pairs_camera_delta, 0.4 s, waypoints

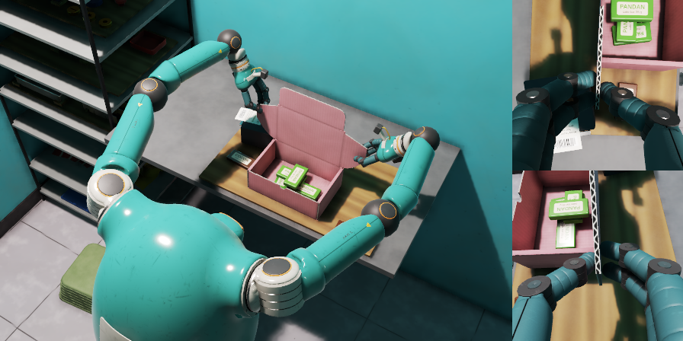R 305 -41 1842, -63 17 76, 51 -64 57, 1, tips 0 -8 146, 12 10 147, -12 12 146. L 14 -197 1934, 39 76 52, -52 65 -56, 0, tips 0 9 146, 12 -8 147, -12 -8 147. Base. Camera 2354, 0 -66 -75

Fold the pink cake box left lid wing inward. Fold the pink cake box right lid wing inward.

R: position x=-6 y=+7 z=-6 rotation rx=-0.1 ry=+7.9 rz=+8.7 grip=-1 thumb thumb_x=+0 thumb_y=+3 thumb_z=-1 index index_x=+0 index_y=-5 index_z=-1 middle middle_x=+0 middle_y=-3 middle_z=+0 | L: position x=-4 y=+8 z=-7 rotation rx=-0.1 ry=-7.7 rz=-8.8 grip=-1 thumb thumb_x=+0 thumb_y=-18 thumb_z=-10 index index_x=+0 index_y=+14 index_z=-7 middle middle_x=+0 middle_y=+15 middle_z=-8
